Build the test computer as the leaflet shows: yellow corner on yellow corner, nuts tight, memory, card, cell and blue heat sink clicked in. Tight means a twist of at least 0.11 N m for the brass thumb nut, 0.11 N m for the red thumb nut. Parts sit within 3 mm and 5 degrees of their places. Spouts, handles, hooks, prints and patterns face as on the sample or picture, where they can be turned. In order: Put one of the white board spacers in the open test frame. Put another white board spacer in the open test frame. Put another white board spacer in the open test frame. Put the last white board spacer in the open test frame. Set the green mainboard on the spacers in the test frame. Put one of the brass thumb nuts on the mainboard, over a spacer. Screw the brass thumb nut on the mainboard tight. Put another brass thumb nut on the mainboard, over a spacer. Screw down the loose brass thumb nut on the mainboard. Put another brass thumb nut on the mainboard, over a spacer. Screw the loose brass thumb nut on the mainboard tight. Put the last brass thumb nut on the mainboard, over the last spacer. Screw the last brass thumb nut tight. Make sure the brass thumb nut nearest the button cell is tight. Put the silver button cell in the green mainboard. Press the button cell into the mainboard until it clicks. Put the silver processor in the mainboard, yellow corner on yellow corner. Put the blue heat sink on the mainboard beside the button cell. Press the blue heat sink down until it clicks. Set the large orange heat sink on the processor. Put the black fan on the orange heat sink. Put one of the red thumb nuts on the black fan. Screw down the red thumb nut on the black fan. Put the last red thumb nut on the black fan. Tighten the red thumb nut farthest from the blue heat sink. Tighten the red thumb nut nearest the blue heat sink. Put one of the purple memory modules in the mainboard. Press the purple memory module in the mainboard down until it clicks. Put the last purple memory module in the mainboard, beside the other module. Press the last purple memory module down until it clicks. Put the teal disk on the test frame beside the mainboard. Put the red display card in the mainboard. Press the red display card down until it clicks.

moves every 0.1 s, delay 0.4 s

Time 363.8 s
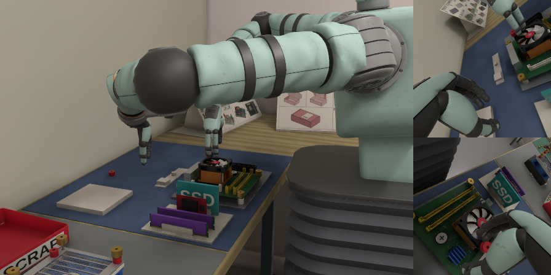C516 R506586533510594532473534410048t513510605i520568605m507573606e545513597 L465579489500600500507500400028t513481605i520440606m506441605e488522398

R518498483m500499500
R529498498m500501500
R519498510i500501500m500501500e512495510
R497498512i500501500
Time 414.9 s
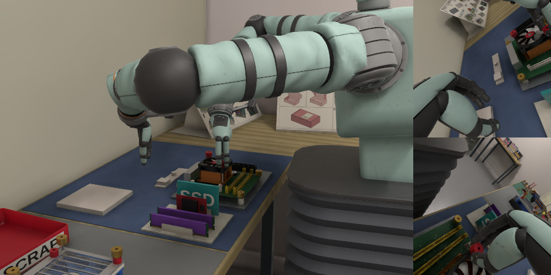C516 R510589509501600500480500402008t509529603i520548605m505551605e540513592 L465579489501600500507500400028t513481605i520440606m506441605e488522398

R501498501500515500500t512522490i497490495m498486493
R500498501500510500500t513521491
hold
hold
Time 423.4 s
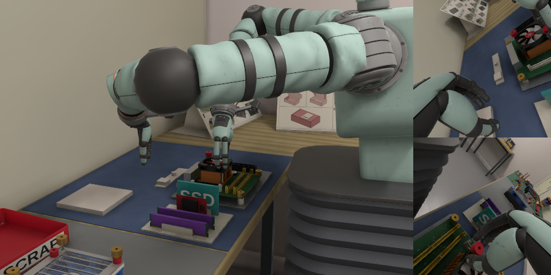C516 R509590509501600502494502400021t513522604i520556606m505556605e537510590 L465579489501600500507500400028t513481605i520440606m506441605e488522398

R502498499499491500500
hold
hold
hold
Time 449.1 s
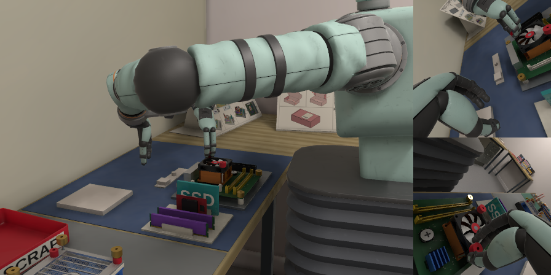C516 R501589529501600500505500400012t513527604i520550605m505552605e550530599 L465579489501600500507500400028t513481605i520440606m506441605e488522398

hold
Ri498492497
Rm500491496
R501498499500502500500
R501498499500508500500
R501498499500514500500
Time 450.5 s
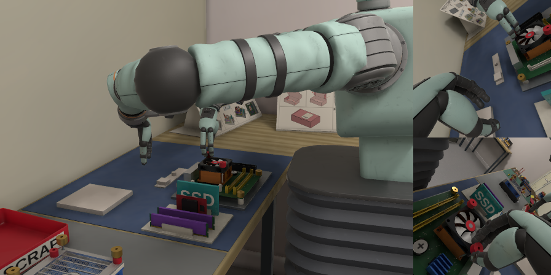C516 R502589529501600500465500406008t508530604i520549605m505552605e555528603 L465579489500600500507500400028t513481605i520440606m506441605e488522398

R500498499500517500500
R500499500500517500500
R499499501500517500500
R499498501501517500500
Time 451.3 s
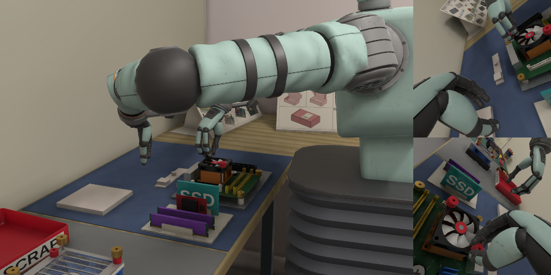C516 R502589529501600499425501434008t513530604i520547604m506553605e558529605 L465579489500600500507500400028t513481605i520440606m506441605e488522398

R500499504501501500500i499496498
Ri499495498
hold
hold
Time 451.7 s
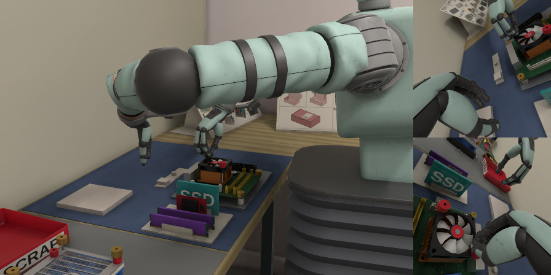C516 R502589528501600499417500445000t519540600i519545603m506551604e559531604 L465579489501600500507500400028t513481605i520440606m506441605e488522398

Rt495500500i500498499m500495497
Rt494488503i500505500m500501499
Rt493481504i500508501m500505500
Rt492480504i500508501m500505500
Rt491479504m500504501
Rt490480503
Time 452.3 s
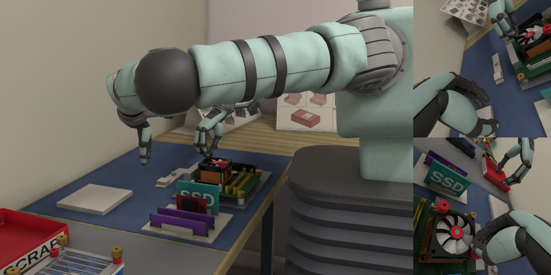C516 R502589528501600499416500445000t520540600i520549604m505552605e558531604 L465579489501600500507500400028t513481605i520440606m506441605e488522398

Rt496494501
Rt500502500
R501498499t502505500m500499500
R501498499501494500500t502505500
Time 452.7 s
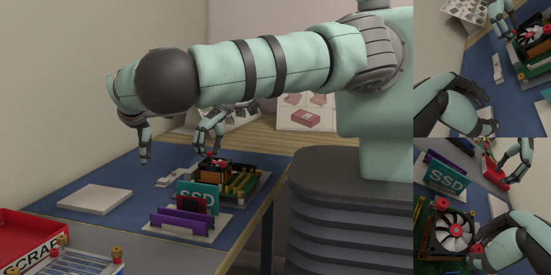C516 R502589529501600499416500445025t512519605i520557605m505557605e559531604 L465579489501600500507500400028t513481605i520440606m506441605e488522398

R501499500501476500500
R501500501500461500500
R500499501499456500500
R499498500499456500500
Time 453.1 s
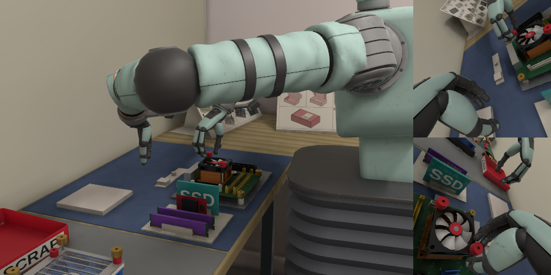C516 R502589529501600500422501438023t512521605i520557605m505557606e559531604 L465579489500600500507500400028t513481605i520440606m506441605e488522398

R500497498499455500500
R501497498499460500500
R502498498499477500500
R501498499
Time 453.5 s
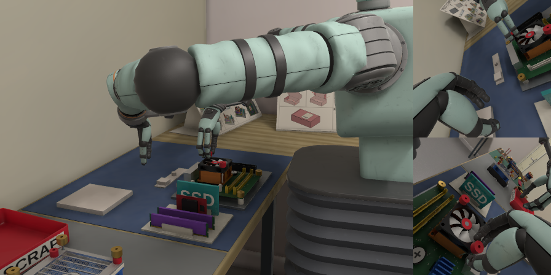C516 R501590530501600500477501403022t512522605i520557605m505556606e554525603 L465579489501600500507500400028t513481605i520440606m506441605e488522398

hold
hold
Rt500505500i500496500m500495500
Rt500506500i500495500m500494500
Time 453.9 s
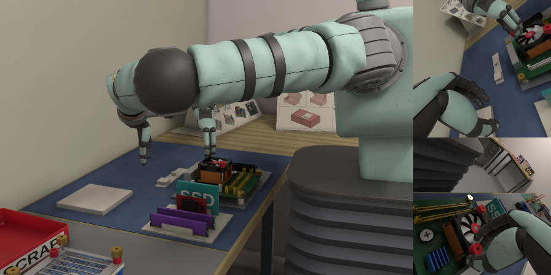C516 R501589529501600499506499400022t512522605i520557605m505556606e550528599 L465579489501600500507500400028t513481605i520440606m506441605e488522398

Rt500506500i500495500
Rt500505500i500494500m500495500
Rt501507498i500498499m500497498
Rt501514495i499495498m500494497
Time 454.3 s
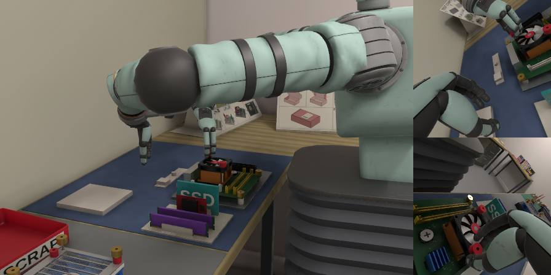C516 R501589529501600499506499400014t512526605i520553606m505552606e550528599 L465579489501600500507500400028t513481605i520440606m506441605e488522398

Rt502520492i499493497m500491495
Rt502520492
Ri499492497m499490495
hold
hold
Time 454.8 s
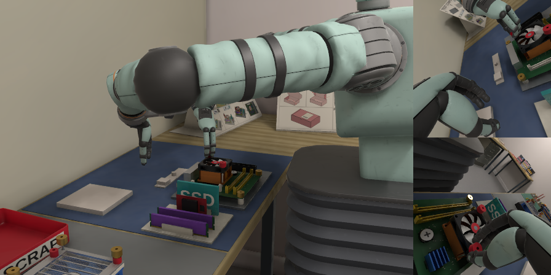C516 R501589529501600500506499400009t513529604i520550605m505551605e550528599 L465579489501600500507500400028t513481605i520440606m506441605e488522398

R502498499500507500500m500491496
R502498499500514500500
R501498499500516500500
R501498499500516500500
R501498499500516500500t503516494i498495498m500492496
R501498498500516500500t504513496i498496499m500493497
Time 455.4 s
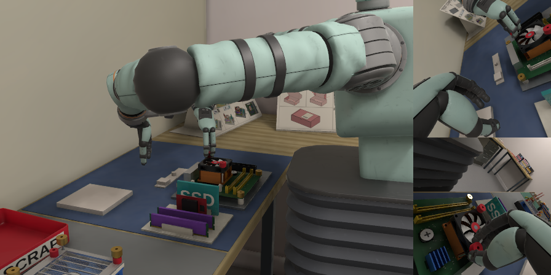C516 R501589529501600500498500400009t512529604i520550605m505550605e551527601 L465579489501600500507500400028t513481605i520440606m506441605e488522398

R501498499500516500500t505514495
R500498499500516500500t507516494i499495498m499491496
R500499499500516500500t507519493i499493498m499490496
R501499499501516500500t508520492i499492497m499490495
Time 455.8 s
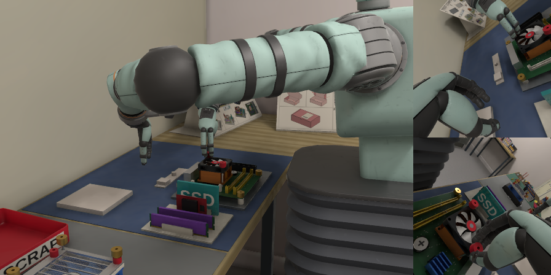C516 R502589529501600500471500404009t509529604i520549604m505551605e554525603 L465579489500600500507500400028t513481605i520440606m506441605e488522398

R502498499501516500500m500491496
R503498499500516500500i498492497
R502498498500516500500
R502498498500515500500t510518493
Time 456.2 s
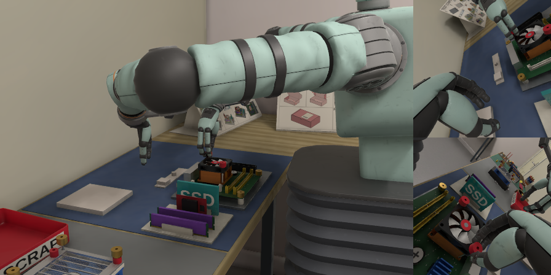C516 R501589529501600500448500414008t509529604i520550605m505549605e556523604 L465579489501600500507500400028t513481605i520440606m506441605e488522398

R502498498500510500500
hold
Rt513518493i497491497
hold
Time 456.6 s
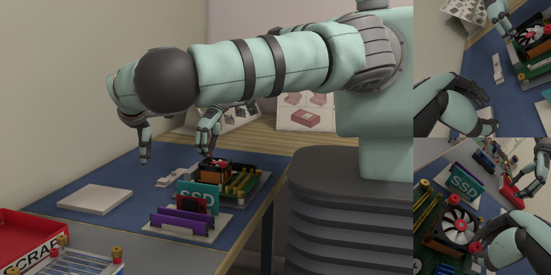C516 R501589529501600500431500427007t508530603i521550605m505549605e557525605 L465579489501600500507500400028t513481605i520440606m506441605e488522398

Rt510514495i498493497m499494497
Rt504505499i500497499m500498499
Rt500499500i501500500m500501500
Rt500499500i500501500
Rt501499500i500502500m500502500
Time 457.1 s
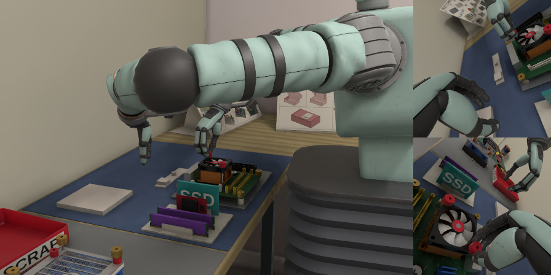C516 R501589529501600499427500432008t507530603i520551605m505549605e557526605 L465579489501600500507500400028t513481605i520440606m506441605e488522398

Rt501498500i500503500m500502500
Rt503495500i500506500m500505500
Rt505494500i500505500m500506500
Rt506495500i499503500
Rt504498500m500502500
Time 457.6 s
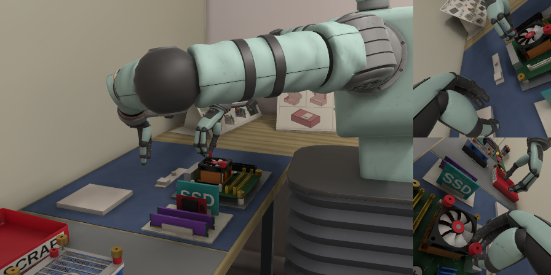C516 R501589529501600499427500432012t506527604i521552605m505551605e557526604 L465579489501600500507500400028t513481605i520440606m506441605e488522398

hold
Rt501500500
Rt501500501
hold
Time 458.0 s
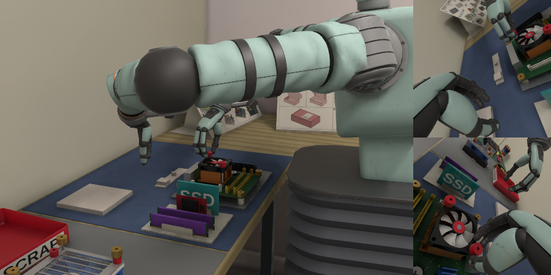C516 R501589529501600500427500432023t512522604i520557605m505557605e557526604 L465579489501600500507500400028t513481605i520440606m506441605e488522398

hold
R502499500500484500500
R501499500500467500500
R499498500500463501500
R500498500500463501500
R501499499499462500500
R501498499499464500500
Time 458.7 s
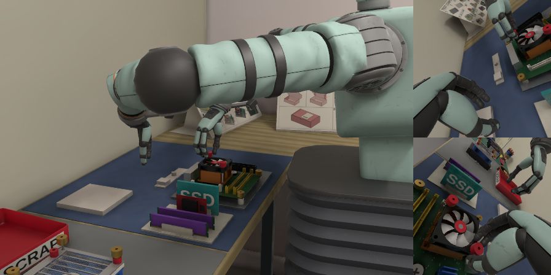C516 R502590529501600500446501416023t513522605i520557605m505557605e555522604 L465579489500600500507500400028t513481605i520440606m506441605e488522398

R502498499499478500500
R502498499500493500500
hold
hold
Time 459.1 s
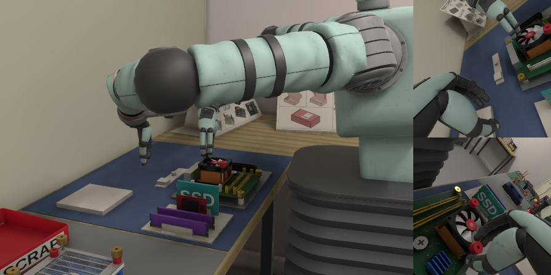C516 R501590529501600500493500400023t513522605i520557605m505557605e550525600 L465579489501600500507500400028t513481605i520440606m506441605e488522398

Rt500503500i500498500m500498500
Rt500505500i500496500m500496500
Rt500505500m500496500
Rt500505500i500496500m500496500
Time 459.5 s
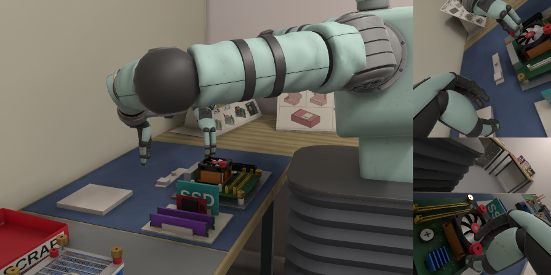C516 R502589529501600500506500400023t513522605i520557605m505557605e549526599 L465579489500600500507500400028t513481605i520440606m506441605e488522398

Rt500505500i500496500m500496500
Rt500500499i500496500m500496500
R501499499t500502499i500499500m500499500
Rt501511496i499497499m500496498
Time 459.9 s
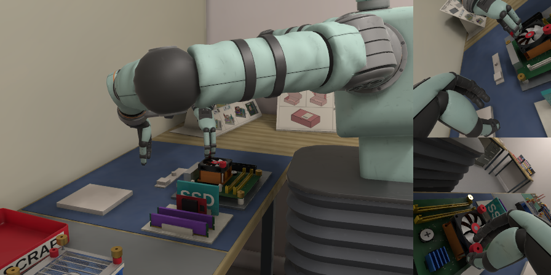C516 R501589529501600500506500400014t513526605i520553605m505553605e549526599 L465579489501600500507500400028t513481605i520440606m506441605e488522398

Rt502521492i499494497m500492496
Rt503527489i498490496m499489495
hold
Rt502524490m499490495
hold
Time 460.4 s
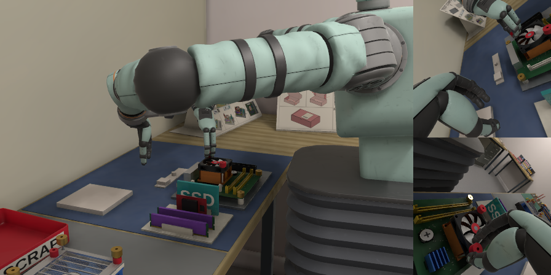C516 R501589529501600500506500400011t513527604i520550605m505551605e549526599 L465579489501600500507500400028t513481605i520440606m506441605e488522398

hold
R501498499500507500500
R501498499500513500500
R501498498500515500500t502521492i499492497m501492496
R501498499500516500500t503518494i499493498m501493497
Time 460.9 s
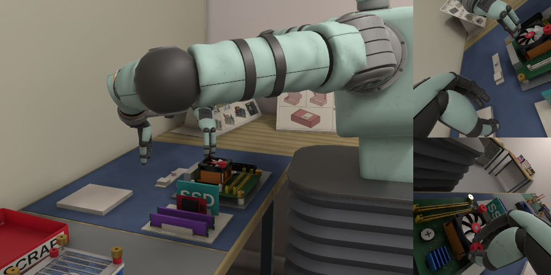C516 R501589529501600500506500400009t513529604i519550604m504550604e549526599 L465579489501600500507500400028t513481605i520440606m506441605e488522398

R500498498500516500500t504520492i499492497m500491496
R500498498500515500500t505521491
R501499499500515500500t506523490i498492497m499490495
R500499499500516500500t507524490i498492497m500489495
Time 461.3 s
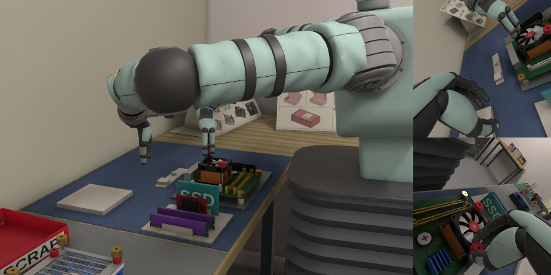C516 R502589529501600500487500401009t511529604i520550604m505551605e552524602 L465579489500600500507500400028t513481605i520440606m506441605e488522398

R500498499501516500500
R500498499501516500500t509523490
R500499499500516500500
R500499499500516500500
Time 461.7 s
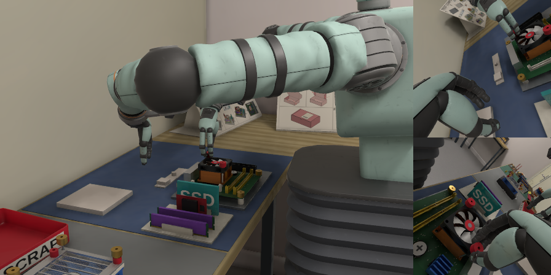C516 R502590529501600499464500407008t509530604i520549604m505551605e554522603 L465579489500600500507500400028t513481605i520440606m506441605e488522398

R501498499500515500500t512524489i498491496m498488494
R502498499500515500500
R502499499500516500500
R502498498500515501500t513522490i497489496
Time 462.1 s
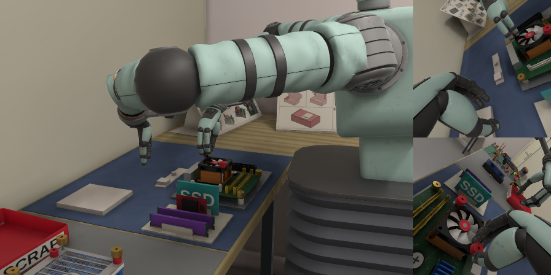C516 R501590529501600500440500420008t507530604i520549604m506552605e555521604 L465579489501600500507500400028t513481605i520440606m506441605e488522398

R502498498501509501500
R501498498501503500500t515522490i497488495
hold
hold
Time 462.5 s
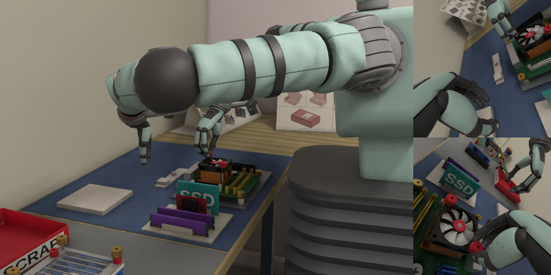C516 R501590530501600499423500436006t507531603i521550605m504549604e557524605 L465579489501600500507500400028t513481605i520440606m506441605e488522398

Rt508512496i498494498m500495498
Rt499500500i499500500m500501500
Rt500499500i500501500
Rt500499500i500502500m500502500
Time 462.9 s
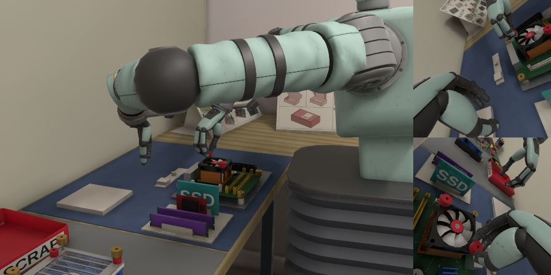C516 R501590530501600500422500438007t507531603i521550605m504549604e557525604 L465579489501600500507500400028t513481605i520440606m506441605e488522398

Rt502499500i500503500m500502500
Rt502498500i500503500m500503500
Rt504494500i500505500m500506500
Rt506493501i499503501m501505501
Rt506495501m501503501
hold
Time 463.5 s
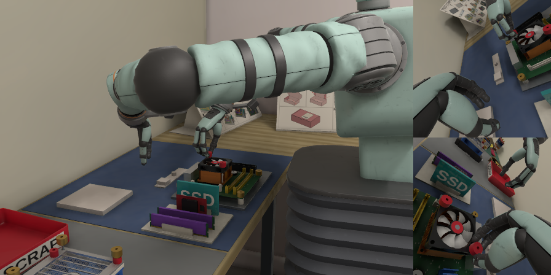C516 R501589529501600500422500438012t506528603i521553605m504552604e557525604 L465579489501600500507500400028t513481605i520440606m506441605e488522398

Rt502500500
hold
hold
hold
